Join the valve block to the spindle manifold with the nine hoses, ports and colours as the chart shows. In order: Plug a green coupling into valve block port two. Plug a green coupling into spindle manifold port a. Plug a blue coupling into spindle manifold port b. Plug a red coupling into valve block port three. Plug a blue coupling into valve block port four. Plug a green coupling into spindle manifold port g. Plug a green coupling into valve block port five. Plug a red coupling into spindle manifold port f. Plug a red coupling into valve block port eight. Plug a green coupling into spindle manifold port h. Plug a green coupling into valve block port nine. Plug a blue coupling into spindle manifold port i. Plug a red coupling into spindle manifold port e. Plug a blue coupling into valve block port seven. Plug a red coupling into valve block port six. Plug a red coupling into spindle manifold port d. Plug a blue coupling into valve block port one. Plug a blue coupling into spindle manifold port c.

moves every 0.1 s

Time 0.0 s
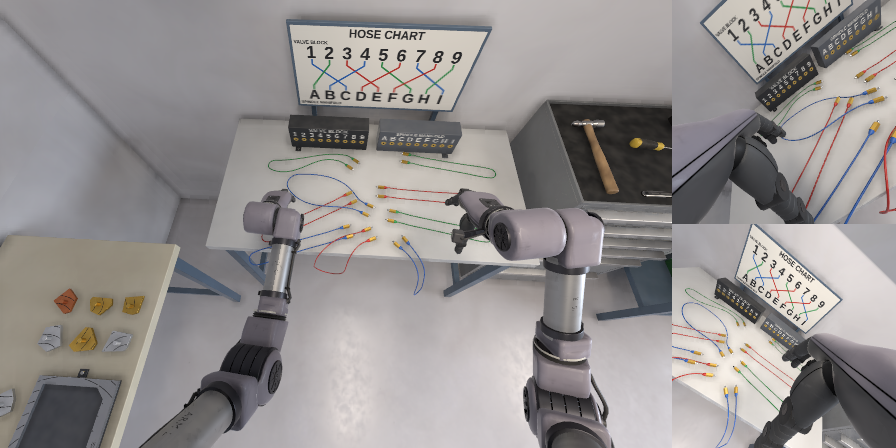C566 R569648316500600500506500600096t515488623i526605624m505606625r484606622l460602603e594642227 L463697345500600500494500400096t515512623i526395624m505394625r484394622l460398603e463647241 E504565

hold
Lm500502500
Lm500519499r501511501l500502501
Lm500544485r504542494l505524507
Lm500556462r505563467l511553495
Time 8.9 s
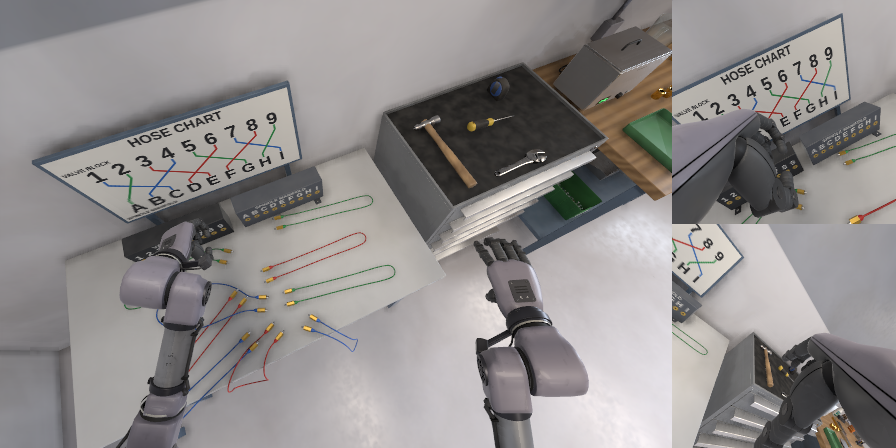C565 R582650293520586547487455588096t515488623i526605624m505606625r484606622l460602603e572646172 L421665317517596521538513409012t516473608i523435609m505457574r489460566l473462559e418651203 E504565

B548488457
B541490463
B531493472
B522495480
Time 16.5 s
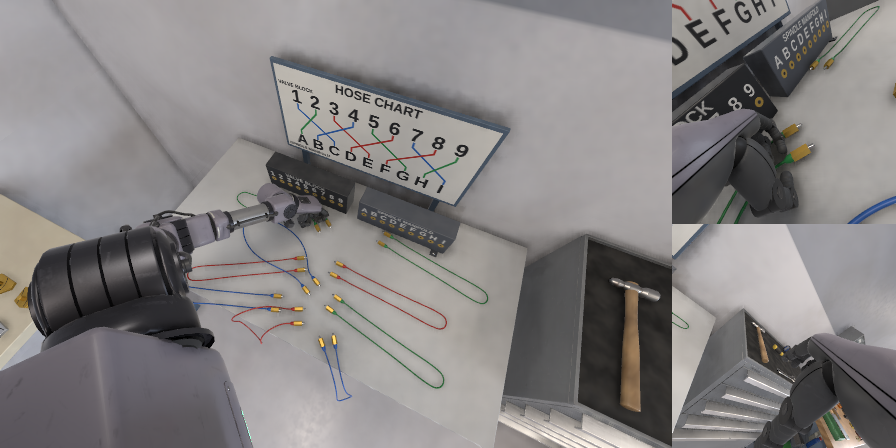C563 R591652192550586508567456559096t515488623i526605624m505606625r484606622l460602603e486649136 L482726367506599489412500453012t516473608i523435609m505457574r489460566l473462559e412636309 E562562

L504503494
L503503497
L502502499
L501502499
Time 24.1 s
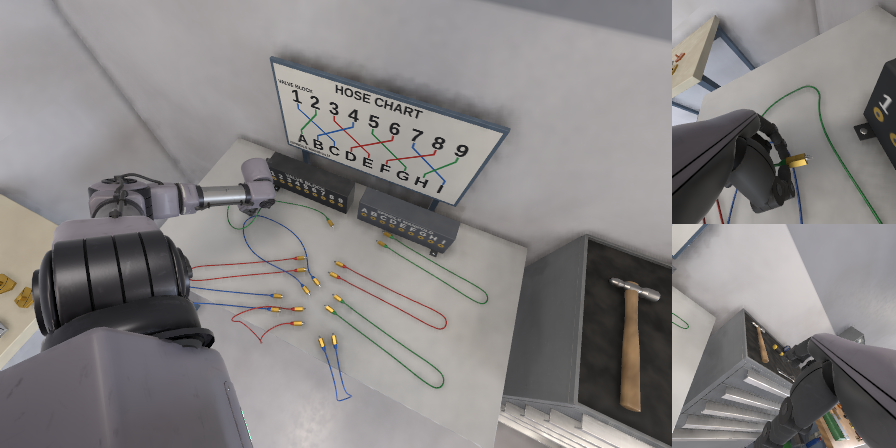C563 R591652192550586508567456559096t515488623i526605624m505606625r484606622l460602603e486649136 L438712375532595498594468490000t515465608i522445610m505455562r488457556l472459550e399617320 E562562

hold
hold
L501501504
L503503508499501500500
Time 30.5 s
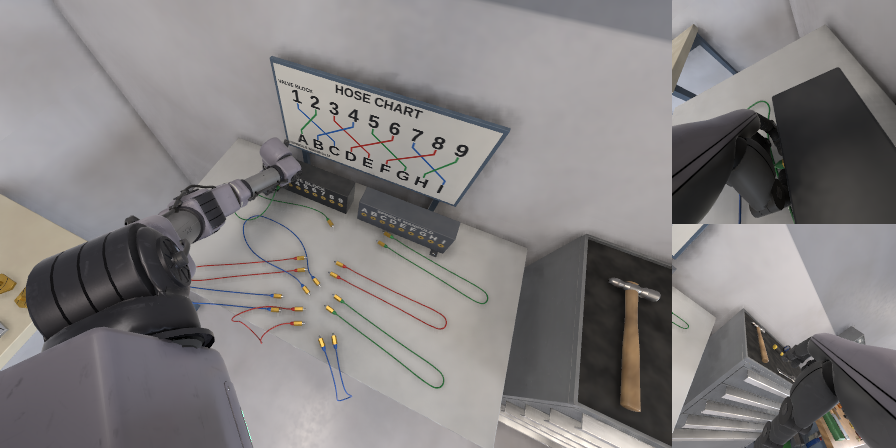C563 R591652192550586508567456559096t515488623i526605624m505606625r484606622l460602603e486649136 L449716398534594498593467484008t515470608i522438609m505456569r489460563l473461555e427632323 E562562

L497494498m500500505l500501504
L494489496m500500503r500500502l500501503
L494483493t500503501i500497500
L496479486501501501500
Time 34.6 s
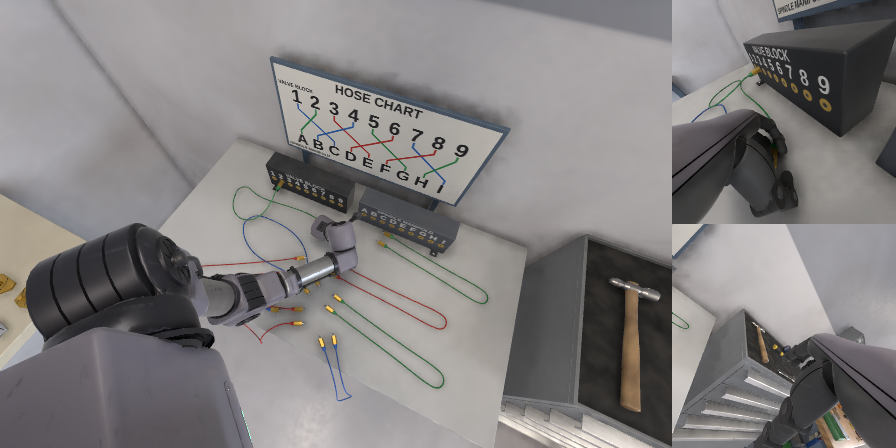C563 R591652192550586508567456559096t515488623i526605624m505606625r484606622l460602603e486649136 L497726359522596517578493438012t516473609i523434610m505456574r489460566l473462560e449655282 E562562

L497501482
L497500482
L497500484
L498497490
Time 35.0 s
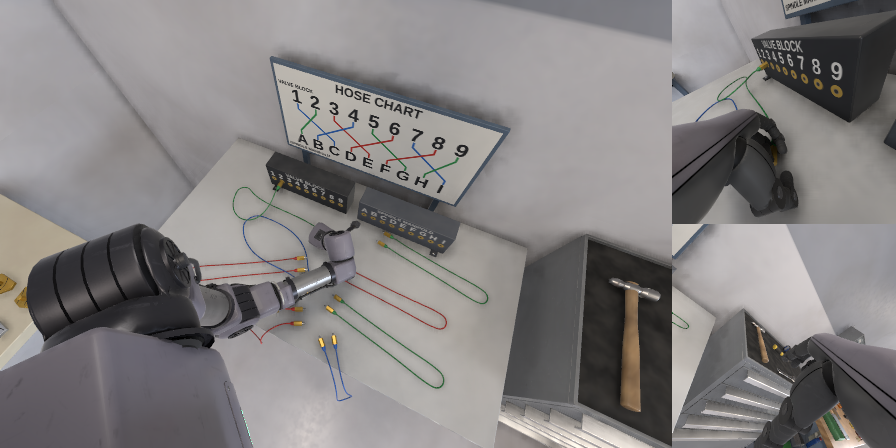C563 R591652192550586508567456559096t515488623i526605624m505606625r484606622l460602603e486649136 L496726352522596517578493438012t516473609i523434610m505456574r489460566l473462560e446656277 E562562

L499492496
L500481500
L501474500
L500473499
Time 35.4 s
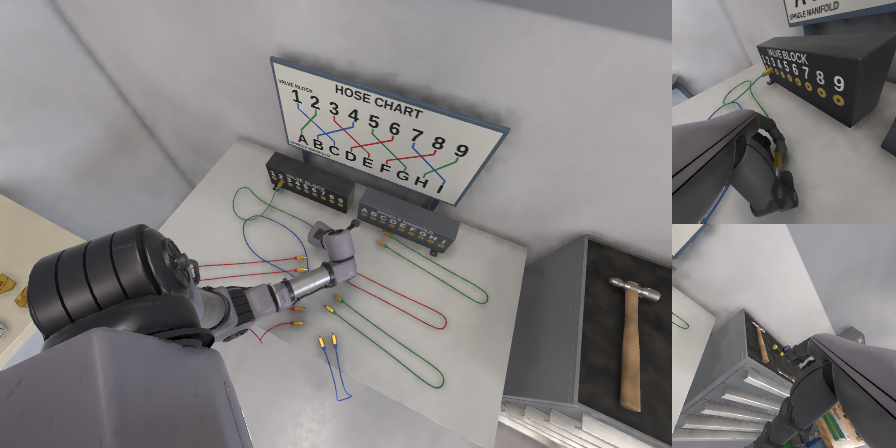C563 R591652192550586508567456559096t515488623i526605624m505606625r484606622l460602603e486649136 L496720351522596517578493438012t516473609i523434610m505456574r489460566l473462560e443656275 E562562

L499480498
L500488499
hold
hold
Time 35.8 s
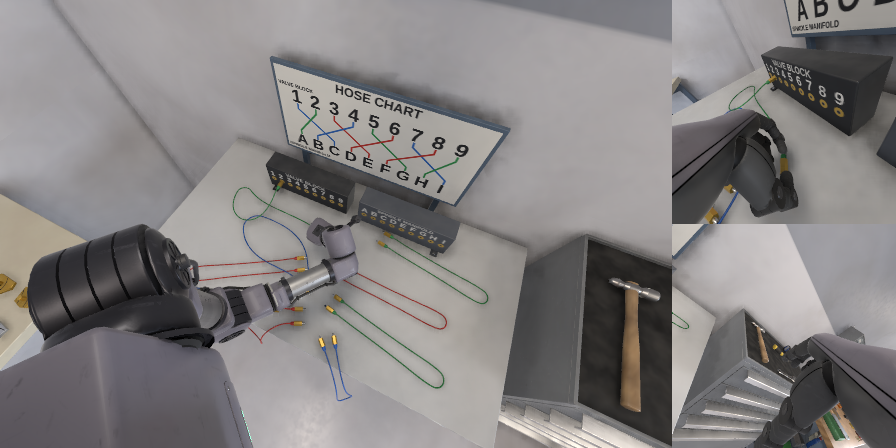C563 R591652192550586508567456559096t515488623i526605624m505606625r484606622l460602603e486649136 L495714350522596516578493438012t516473609i523434610m505456574r489460566l473462560e442656275 E562562

hold
L499499502500498500500
L499498504500496500500
L500497507500494500500
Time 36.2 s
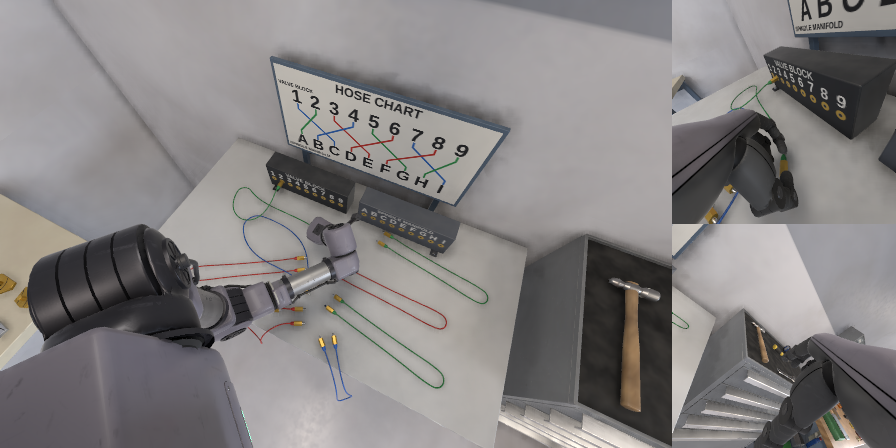C563 R591652192550586508567456559096t515488623i526605624m505606625r484606622l460602603e486649136 L495714352521596517580493441012t516473609i523434610m505456574r489460566l473462560e443656276 E562562

L500497507499493500500
L499497507499494500500
L499497506500495500500
L500498503500497500500
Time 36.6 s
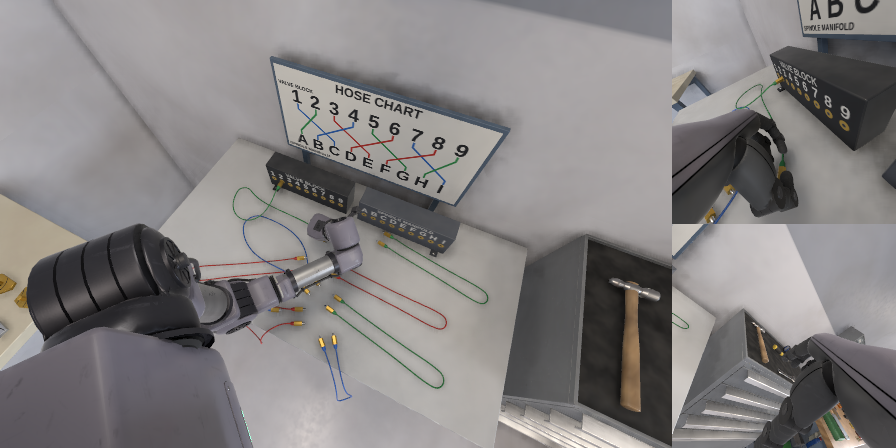C563 R591652192550586508567456559096t515488623i526605624m505606625r484606622l460602603e486649136 L495712354520596519585493448012t516473609i523434610m505456574r489460566l473462560e445655279 E562562

hold
L500500500
hold
B500499499
B506493489
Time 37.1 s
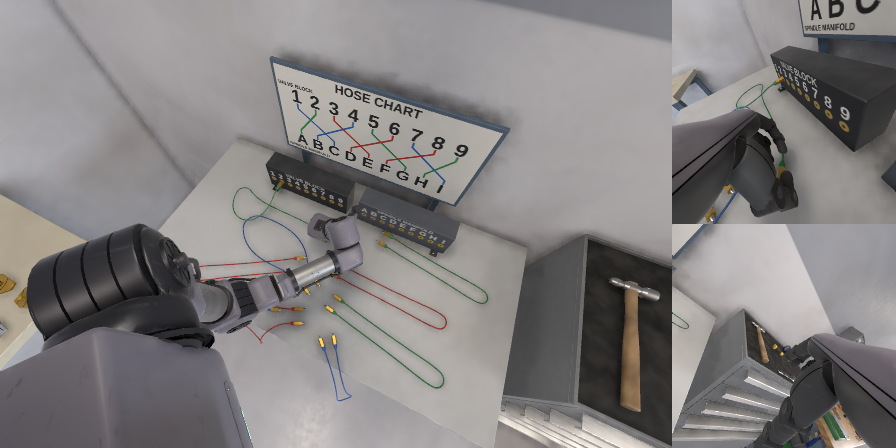C563 R591652192550586508567456559096t515488623i526605624m505606625r484606622l460602603e486649136 L495712354520596518585493448012t516473609i523434610m505456574r489460566l473462560e445655280 E562562

B516483472
B527471454
B532464444
B533463442
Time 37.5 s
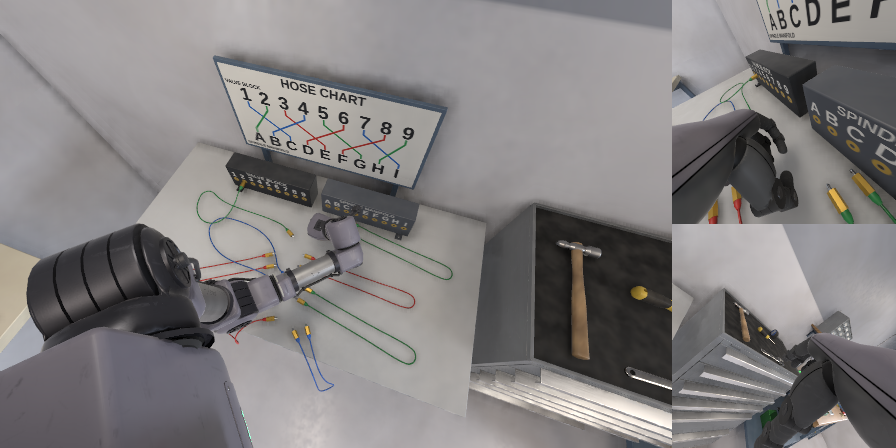C562 R594651193550586508568455558096t515488623i526605624m505606625r484606622l460602603e486647139 L500711357520596518584492447012t516473609i523434610m505456574r489460566l473462560e444654283 E562562

B527470453
B516482471
hold
hold
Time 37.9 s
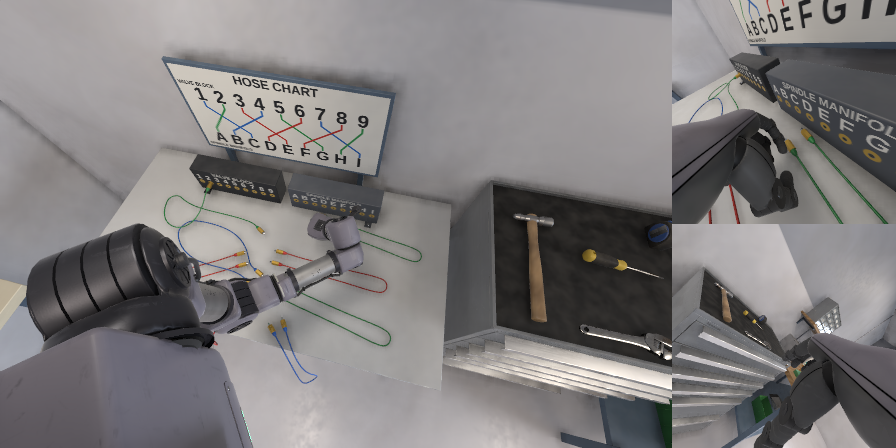C562 R591648196550586509567456559096t515488623i526605624m505606625r484606622l460602603e486645138 L494709357519596518585493448012t516473609i523434610m505456574r489460566l473462560e445652282 E562562

hold
hold
hold
hold
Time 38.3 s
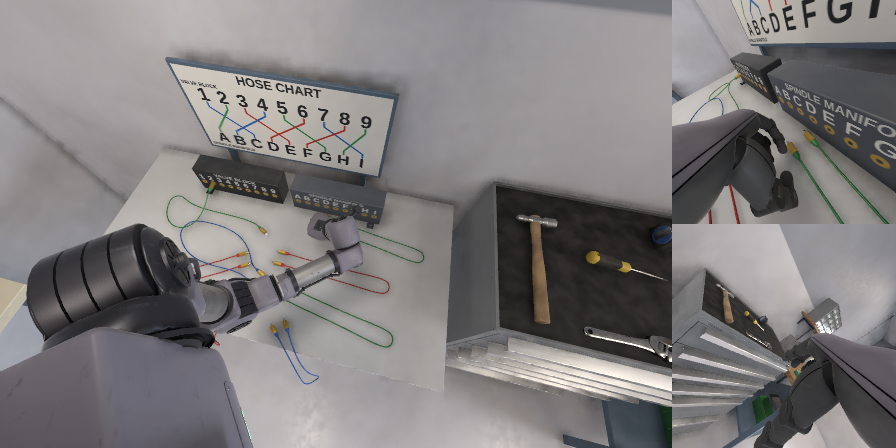C562 R593650194550586508567456559096t515488623i526605624m505606625r484606622l460602603e487647138 L496711356520596518585493448012t516473609i523434610m505456574r489460566l473462560e446654282 E562562

hold
L500498504500496500500
L499496509500490500500
L497492516500483500500
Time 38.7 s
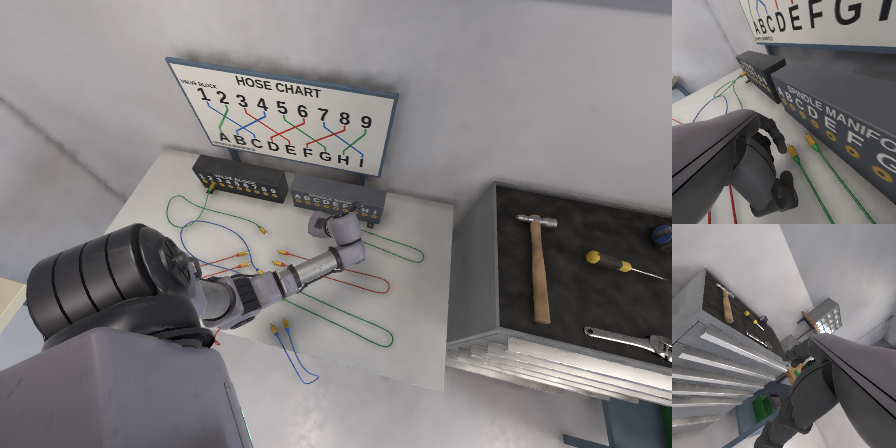C562 R593650194550586508567456559096t515488623i526605624m505606625r484606622l460602603e487647138 L495710359518596520589493456012t516473609i523434610m505456574r489460566l473462560e448654284 E562562

L496492521500478500500
L495495520500478500500
L494501518500481501500
L493508511500489501500
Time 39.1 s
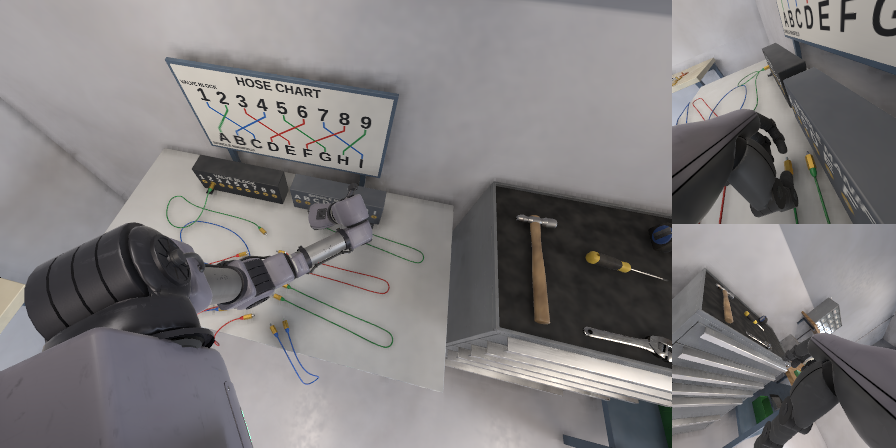C562 R593651194550586508567455559096t515488623i526605624m505606625r484606622l460602603e487647138 L493709367511596524598493483012t516473609i523434610m505456574r489460566l473462560e454651293 E562562

L494512505
L496510501
L498507500
L499503501
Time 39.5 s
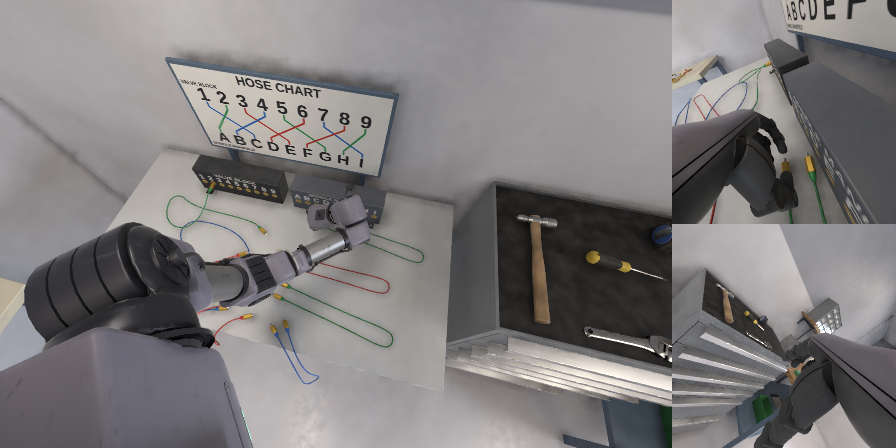C562 R593651194550586508567456559096t515488623i526605624m505606625r484606622l460602603e487647138 L492712368511596525599493484012t516473609i523434610m505456574r489460566l473462560e455651295 E562562

hold
hold
hold
L501503505
L502507510
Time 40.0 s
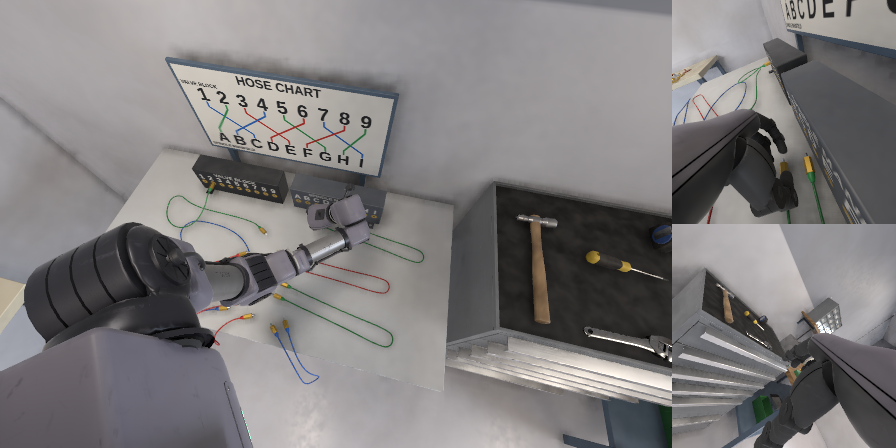C562 R593651194550586508567456559096t515488623i526605624m505606625r484606622l460602603e487647138 L491714369511596525599493484012t516473609i523434610m505456574r489460566l473462560e456650295 E562562

L504511516
L504514518
L503516515
L502517509
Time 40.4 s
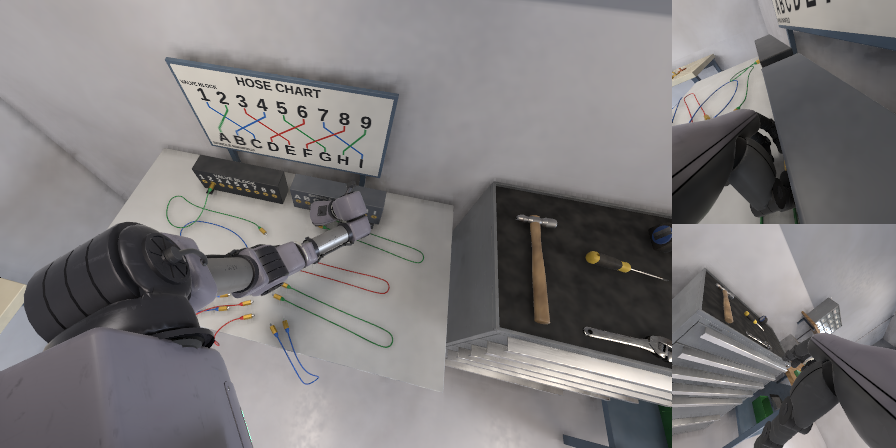C562 R593651194550586508567455559096t515488623i526605624m505606625r484606622l460602603e487647138 L493720375511596525599493484012t516473609i523434610m505456574r489460566l473462560e462648300 E562562

L501517504
L500514501
L500509499
L499507497499499500500i500500501
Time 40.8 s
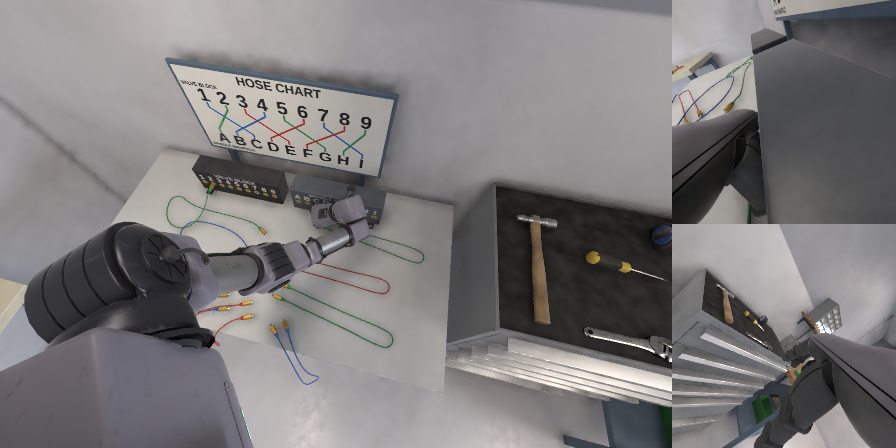C562 R593651194550586508567456559096t515488623i526605624m505606625r484606622l460602603e487647138 L493725376511596524599493484012t516473608i523434610m505456574r489460566l473462560e466647301 E562562

L499503494
L498501490
L496501484
L495501481
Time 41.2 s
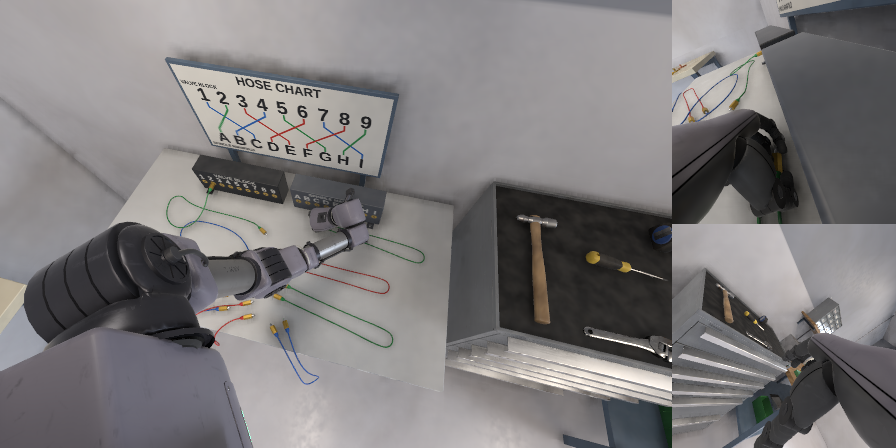C562 R593651194550586508567456559096t515488623i526605624m505606625r484606622l460602603e487647138 L492725372510597524599493485012t516473609i523434610m505456574r489460566l473462560e464648298 E562562

L496501482
L496501482
L495501482m500500501
L495501480
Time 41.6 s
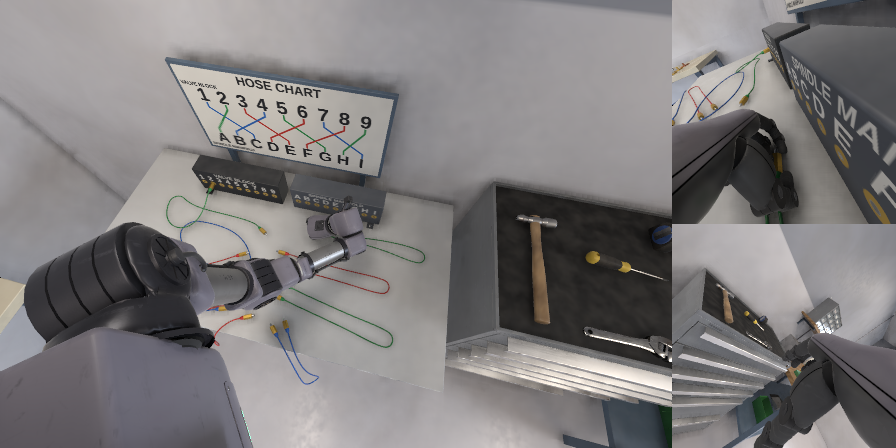C562 R593651194550586508567456559096t515488623i526605624m505606625r484606622l460602603e487647138 L490725364510596524599493485012t516473609i523435610m505456574r489460566l473462560e458651293 E562562

L495501480
L495501481
L495501482
L496501482
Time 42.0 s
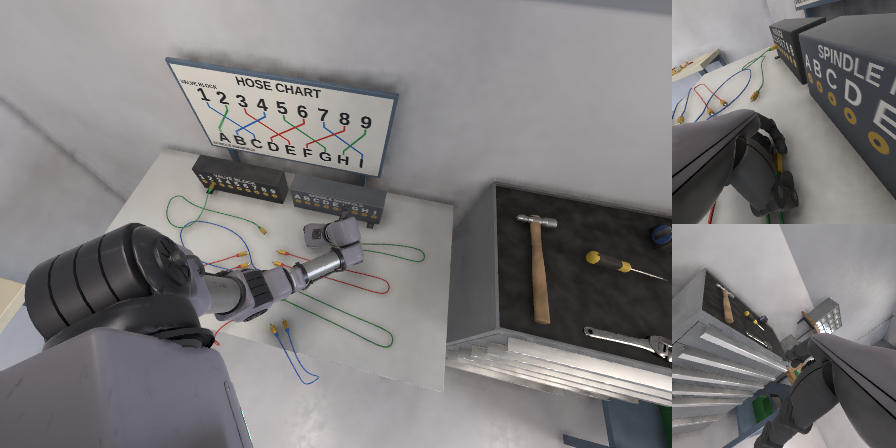C562 R593651194550586508567456559096t515488623i526605624m505606625r484606622l460602603e487647138 L488725357510596524599493485012t516473609i523435610m505456574r489460566l473462560e454653287 E562562

L496501483
L497500484
L497496491
L499491497
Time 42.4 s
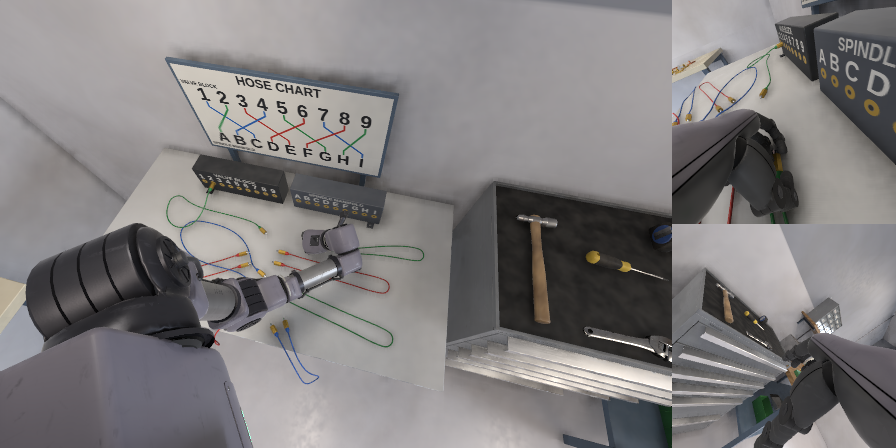C562 R593651194550586508567456559096t515488623i526605624m505606625r484606622l460602603e487647138 L487724351510597524599493485012t516473609i523435610m505456575r489460566l473462560e451654283 E562562

L500482501
L500475500
L500475499
L499480498
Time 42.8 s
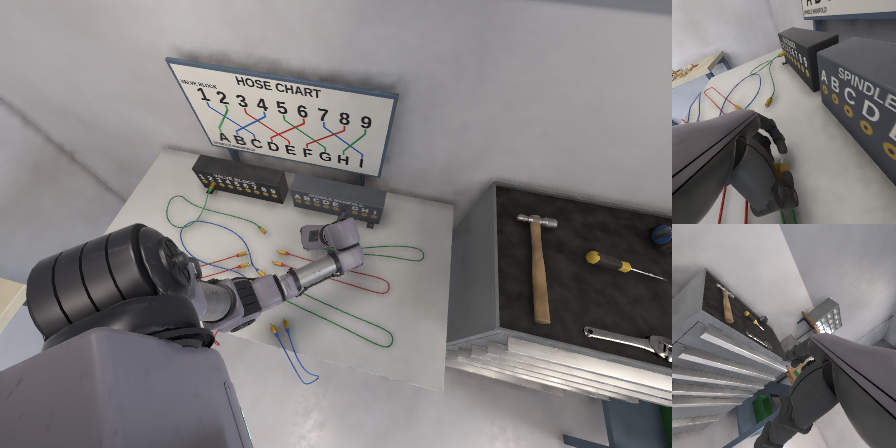C562 R593651194550586508567456559096t515488623i526605624m505606625r484606622l460602603e487647138 L487716351511596524599493485012t516473609i523434610m505456575r489460566l473462560e448654282 E562562

L500488499
hold
hold
L500500500
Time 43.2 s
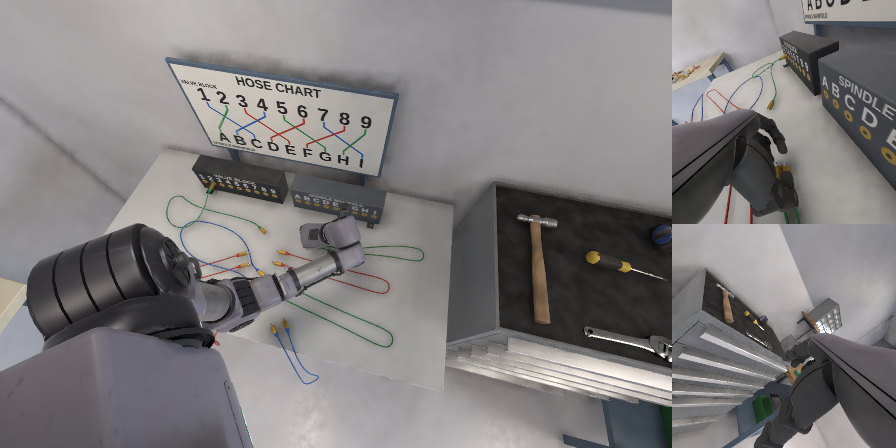C562 R593651194550586508567456559096t515488623i526605624m505606625r484606622l460602603e487647138 L487713351510597524599493485012t516473609i523434610m505456575r489460566l473462560e447654282 E562562

L499500500500501500500
L498500498499505499500
L496499497498510499500
L491498494496518499500
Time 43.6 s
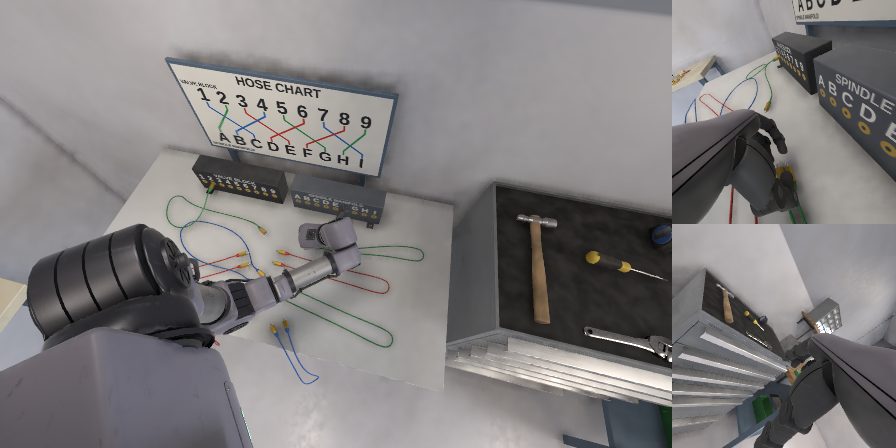C562 R593651194550586508567456559096t515488623i526605624m505606625r484606622l460602603e487647138 L486713350513597522597492478012t516473609i523434610m505456575r489460566l473462560e444654281 E562562

L487497493494525498500
L485497492493528498500
L487498492493526498500
L491498494495520498500
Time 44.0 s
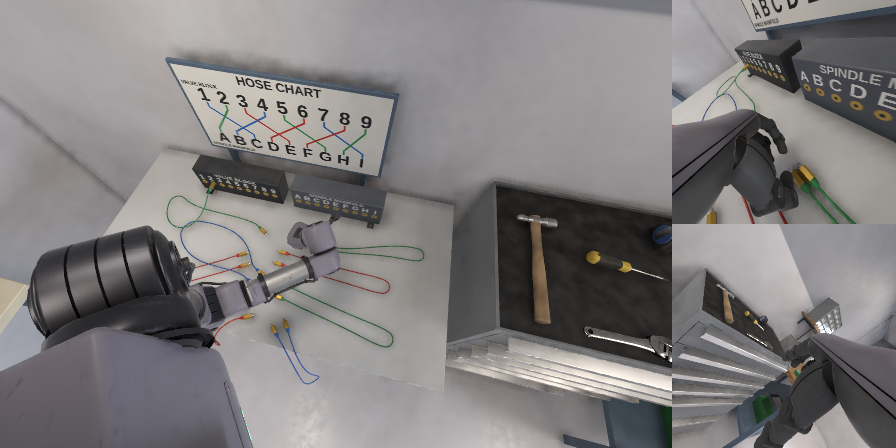C562 R593651194550586509567456559096t515488623i526605624m505606625r484606622l460602603e487647138 L481711346521598505581486444012t516473609i523434610m505456575r489460566l473462560e430652278 E562562

L494499496497514498500
L497499498498507499500
hold
L500500501500500500500
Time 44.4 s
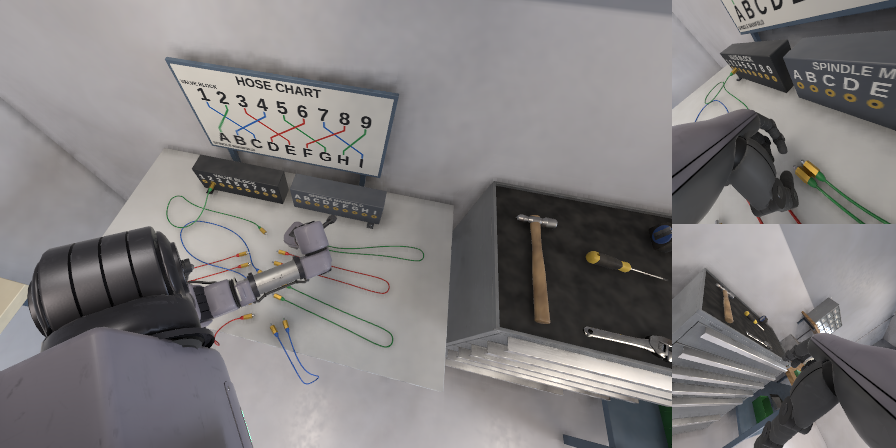C562 R593651194550586508567456559096t515488623i526605624m505606625r484606622l460602603e487647138 L480711345522597501576483437012t516473609i523434610m505456575r489460566l473462560e424650279 E562562

L500500501
B499501501
B493506504
B484516509
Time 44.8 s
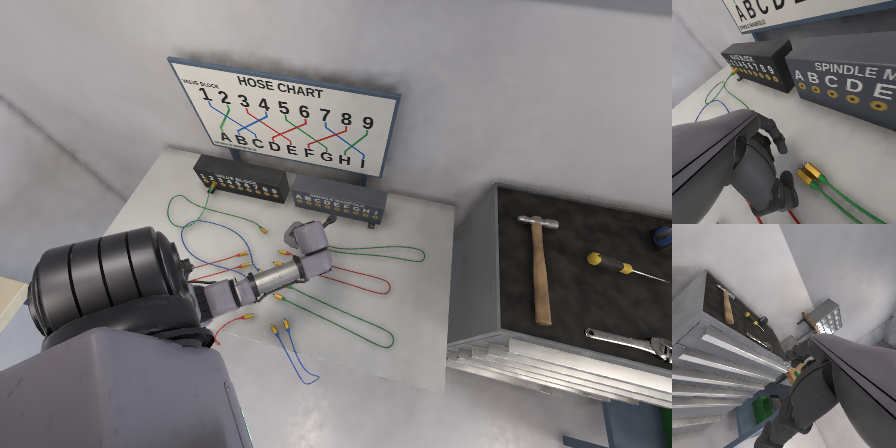C562 R592650195550586509567455559096t515488623i526605624m505606625r484606622l460602603e487647138 L479711346523597501576483437012t516473609i523434610m505456575r489460566l473462560e424651279 E562562

B472528515
B464536520
B458541523
B459540522
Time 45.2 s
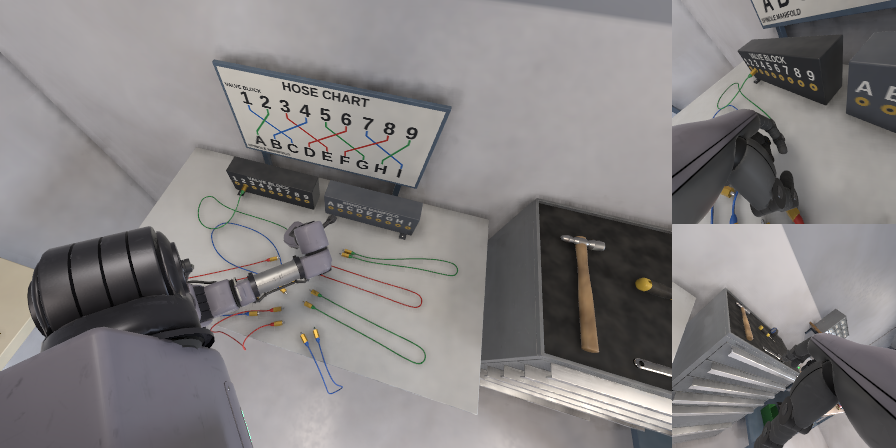C561 R592651199549586509567456560096t515488623i526605624m505606625r484606622l460602603e487648141 L477712349522598501577484438012t516473609i523434610m505456575r489460566l473462560e422651281 E562562

B464535520
B471528516
B483517510
hold
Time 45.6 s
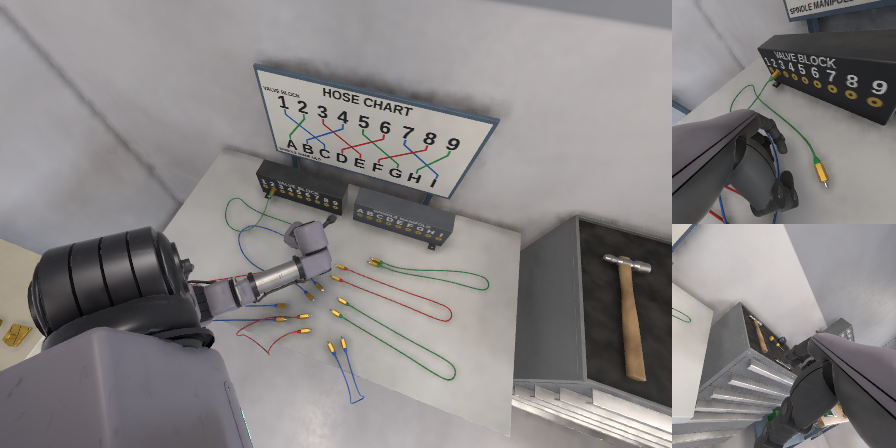C562 R591647194549587509567456560096t515488623i526605624m505606625r484606622l460602603e486644136 L476708344522598501576484437012t516473609i523434610m505456575r489460566l473462560e422647276 E562562

hold
hold
hold
L498500500
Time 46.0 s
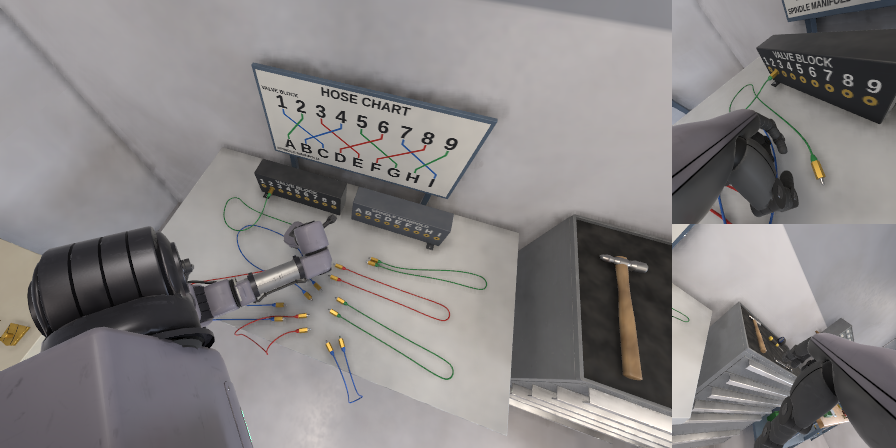C562 R592651195550586509567456560096t515488623i526605624m505606625r484606622l460602603e487648138 L478712346522597501576483438012t516473609i523434610m505456575r489460566l473462560e423651278 E562562

hold
hold
hold
L500499501500504500500
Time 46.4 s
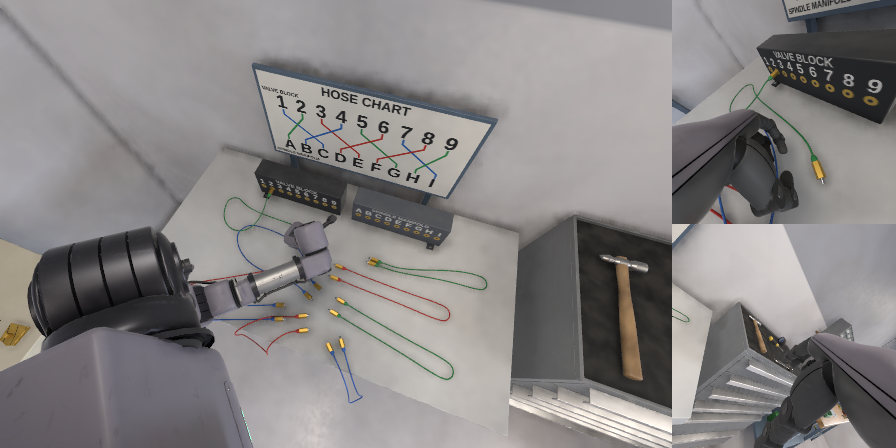C562 R592651195550586509567456560096t515488623i526605624m505606625r484606622l460602603e487648138 L478712346522597501576483438012t516473609i523434610m505456575r489460566l473462560e423651278 E562562

L500499502501510500500
L500498504502518500500
L499498506503524501500
L500497508504531501500
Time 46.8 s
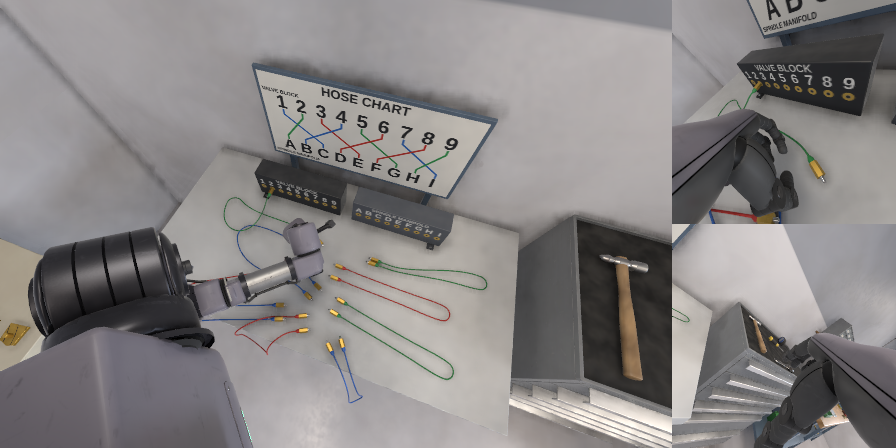C562 R592651195550586509567456560096t515488623i526605624m505606625r484606622l460602603e487648138 L478711347522598499560486422012t516473609i523434610m505456575r489460566l473462560e418649278 E562562

L499496509504536501500
L499496509504538500500
L499496509504538500500
L500496509504538500500
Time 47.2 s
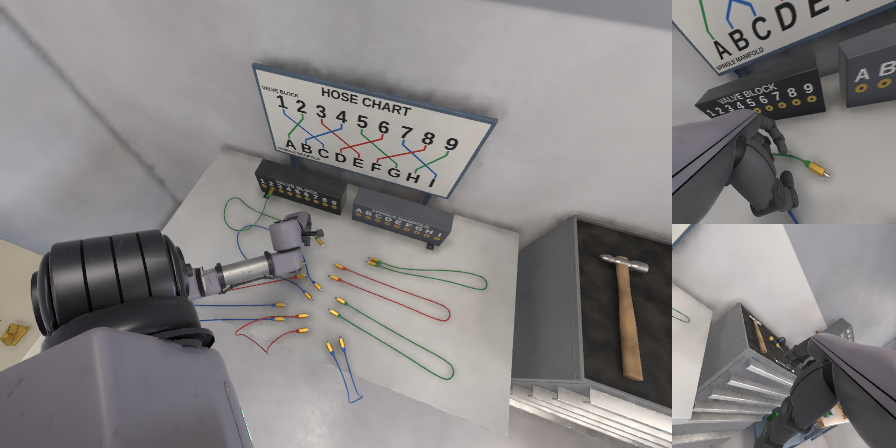C562 R591647193549586509567456560096t515488623i526605624m505606625r484606622l460602603e486644136 L477706349518598494513491401012t516473609i523434610m505456575r489460566l473462560e405639282 E562562

L501496509504539500500
L501496509504540500500
L500496509504539500500
L500497509504536500500
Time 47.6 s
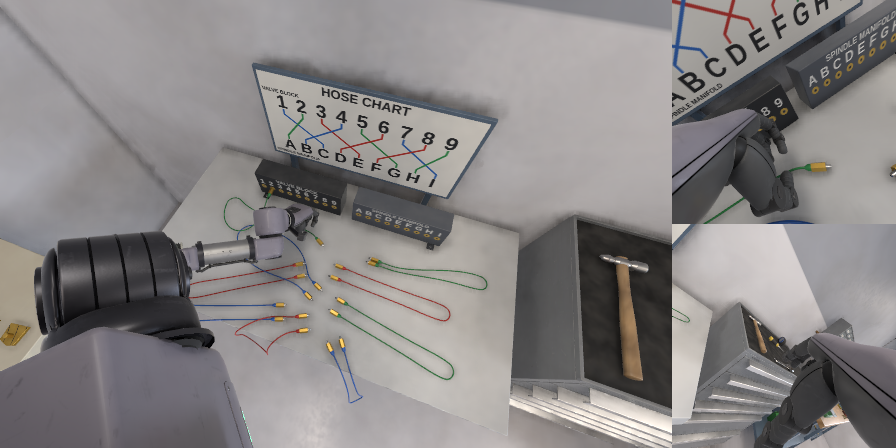C562 R591647193549586509567456560096t515488623i526605624m505606625r484606622l460602603e486644136 L477704352512599491452497412012t516473609i523434610m505456575r489460566l473462560e395628294 E562562

L501499509503532500500
L502503508503524500500
L503507507502517500500
L504511506501509500500
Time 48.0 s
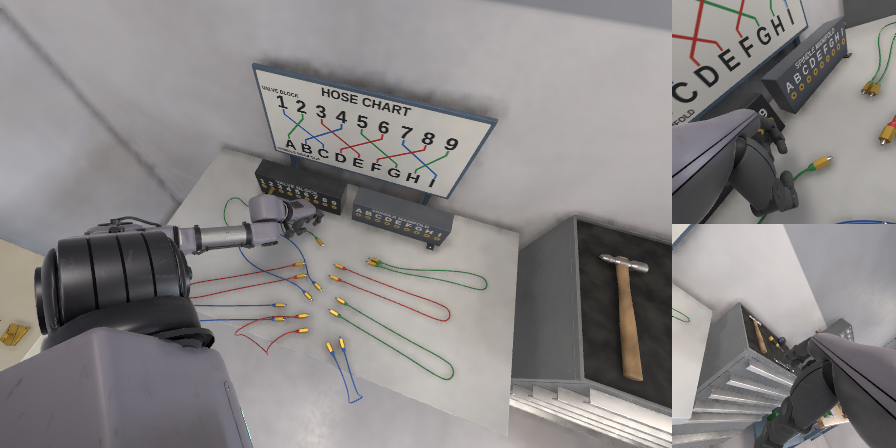C562 R591647193550586509567456560096t515488623i526605624m505606625r484606622l460602603e486644136 L478706356508599491427500432012t516473609i523434610m505456575r489460566l473462560e394623302 E562562

L504512505500504500500
L503510503
L502507501
hold
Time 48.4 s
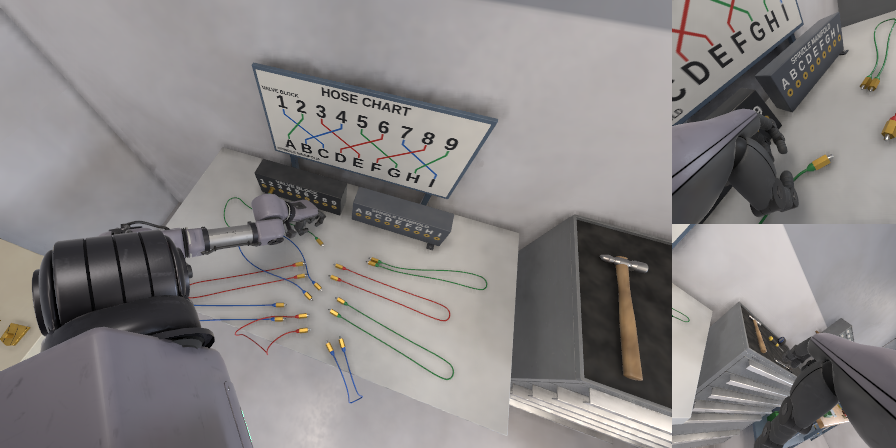C562 R592651195550586509567456560096t515488623i526605624m505606625r484606622l460602603e487648138 L479714359508599491426500433012t516473609i523434610m505456575r489460566l473462560e398631303 E562562

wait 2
L500500500
hold
L501500500
L501500500
hold
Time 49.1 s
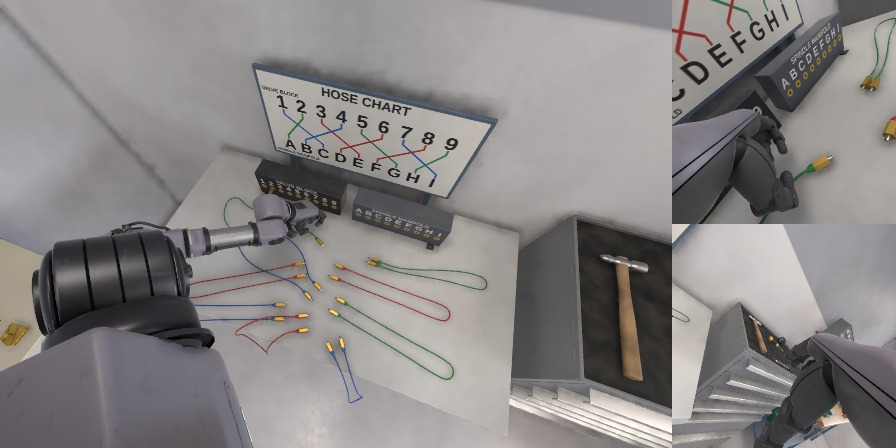C562 R592651195550586509567456560096t515488623i526605624m505606625r484606622l460602603e487648138 L480714359508599491426500433012t516473609i523434610m505456575r489460566l473462560e399631303 E562562

hold
hold
L502503498
L504508495
L506514492500501500500
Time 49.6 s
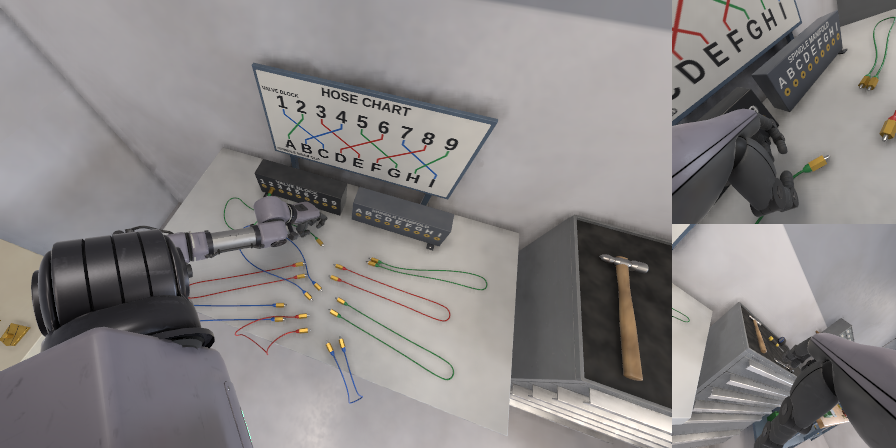C562 R591647193550586509567456560096t515488623i526605624m505606625r484606622l460602603e486644136 L480712356508599491426500433012t516473609i523434610m505456575r489460566l473462560e399629299 E562562

L508519490500502500500
L508519490500502500500
L507517492500502500500
L503513496
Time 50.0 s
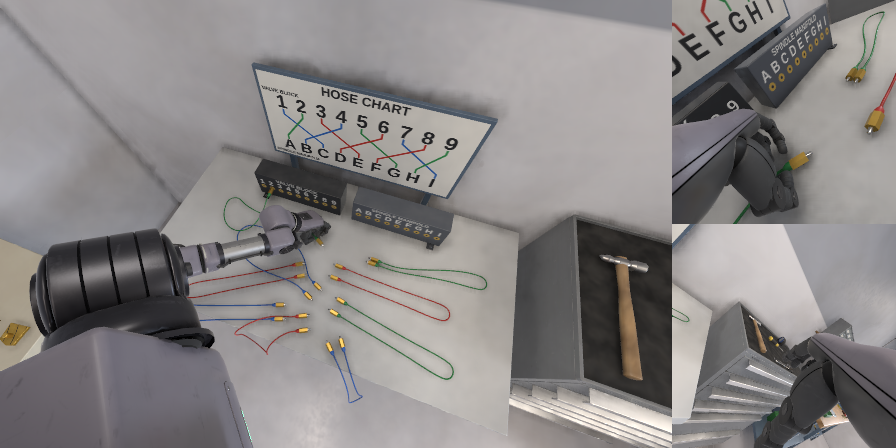C562 R592651195550586509567456560096t515488623i526605624m505606625r484606622l460602603e487648138 L484723354508599491424500435012t516473609i523434610m505456575r489460566l473462560e405639296 E562562

L502511498
L500508499
L500505500
hold
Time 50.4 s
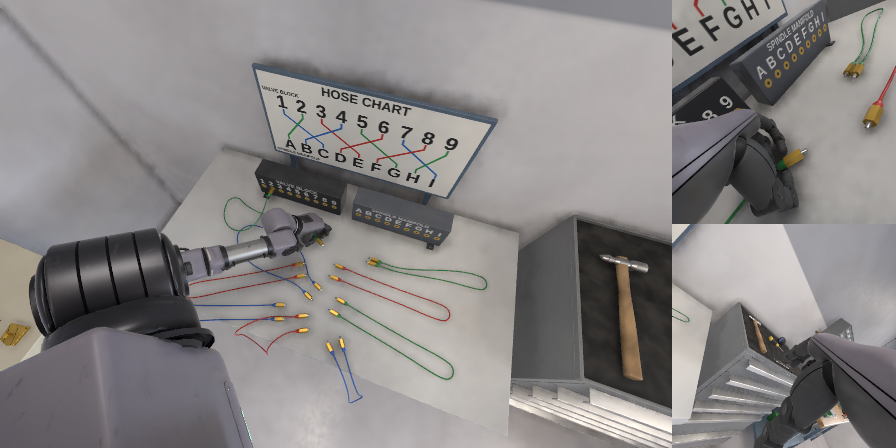C562 R592651195550586509567456560096t515488623i526605624m505606625r484606622l460602603e487648138 L484726354508599491424500435012t516473608i523435610m505456575r489460566l473462560e407641294 E562562

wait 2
Lt500497500i500503500
Lt499495500i499505500
hold
Li500505500
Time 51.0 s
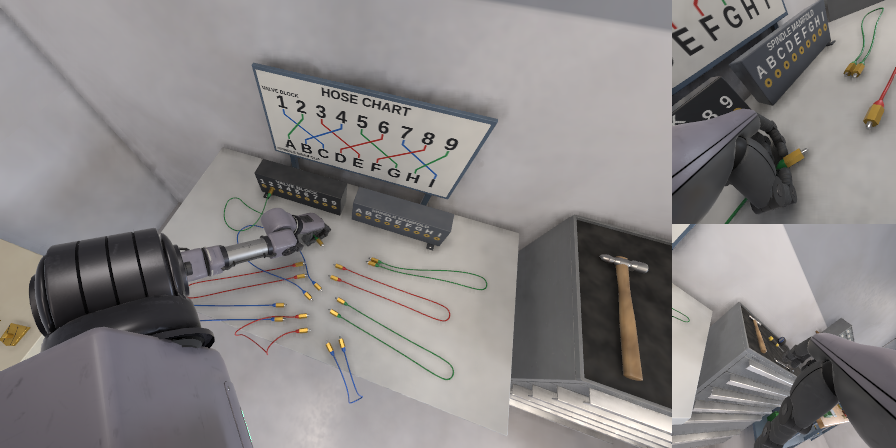C562 R592651195550586509567456560096t515488623i526605624m505606625r484606622l460602603e487648138 L484726354508599491424500435006t516469608i522439609m505456575r489460566l473462560e408641294 E562562

Li500505500
Lt500498500
Lt500502500i500500501
Lt501498499i500502498m500500499r500500499l500500499
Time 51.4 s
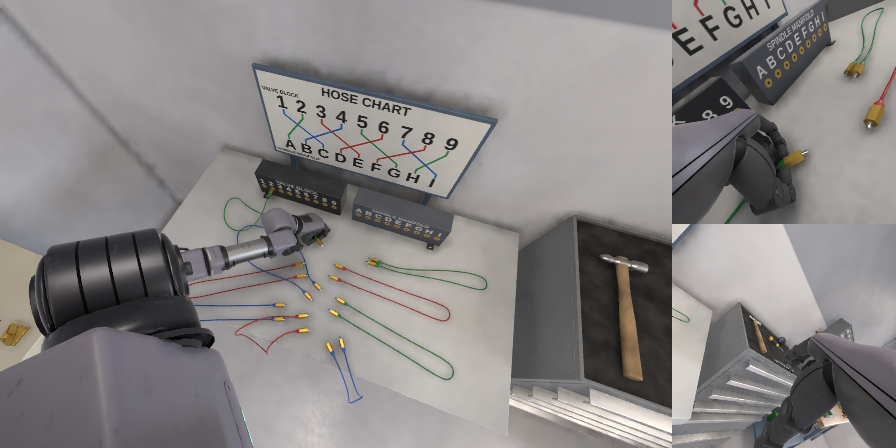C562 R592651195550586509567456560096t515488623i526605624m505606625r484606622l460602603e487648138 L484726354508599491424500435004t515469608i522443609m505456575r489460566l473462560e408641294 E562562

Lt501494498i500506497m500500497r500500497l500500497
Lt501491497i499508495
Lm500500497r500500497
Lt501491498i499508497m500500497r500500497l500500498
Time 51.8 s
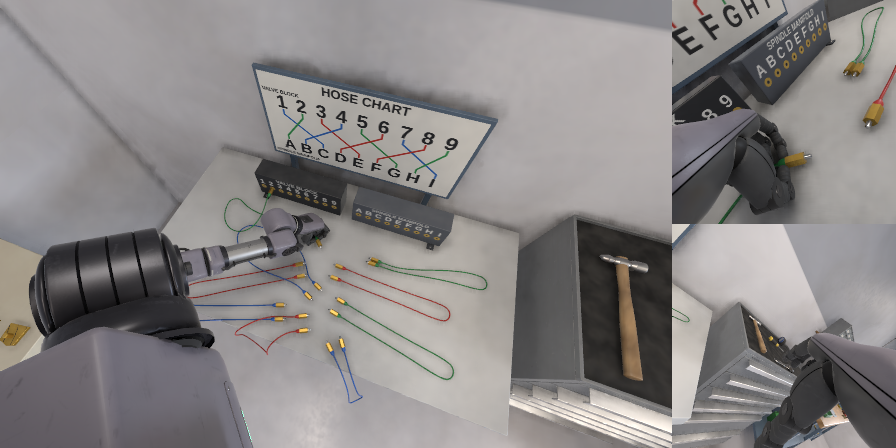C562 R592651195550586509567456560096t515488623i526605624m505606625r484606622l460602603e487648138 L484726354508599491424500435000t515466607i522445608m505456571r489460563l473462557e408641294 E562562

L500500500t501493498i499506498m500500497l500500498
L500498500t501494498m500500497r500500497l500500498
L500495500t502493497m500500497r500499497l500500498
L500489500t502494498m500500497l500499498
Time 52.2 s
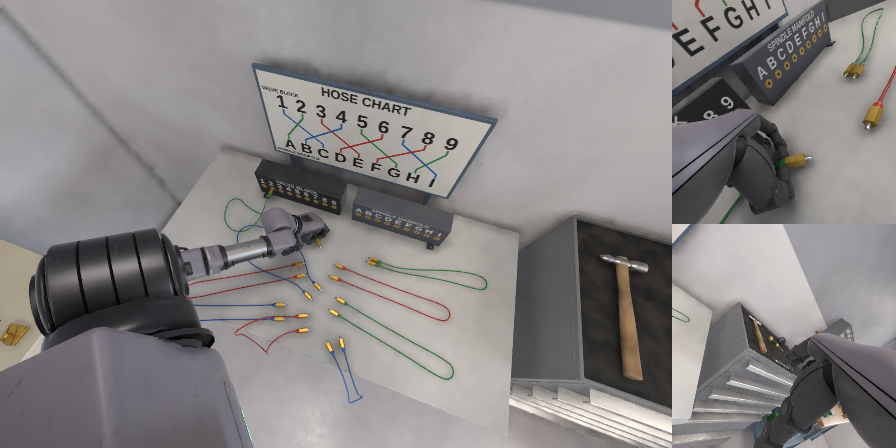C562 R592651195550586509567456560096t515488623i526605624m505606625r484606622l460602603e487648138 L484725354508599491424500435000t515466607i522445609m505456567r488459559l473462554e407640295 E562562

L502483500t502497499i500503498m500500497r500499497l500499498
L505478498t501498499m500500497r500499498l500499498
L512477495i500503499
L522475492m500499498r500499499l500499499
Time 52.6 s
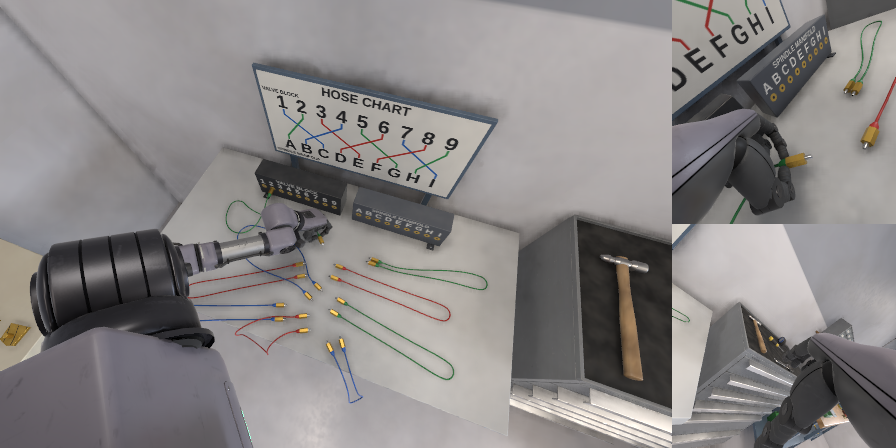C562 R591647193550586509567456560096t515488623i526605624m505606625r484606622l460602603e486644136 L487712350508599491424500435001t515467608i522445609m505456564r488458557l472461552e403634294 E562562

L525478492t501495499i500504499m500499499r500499500
L521484493
L512491495
L505496498
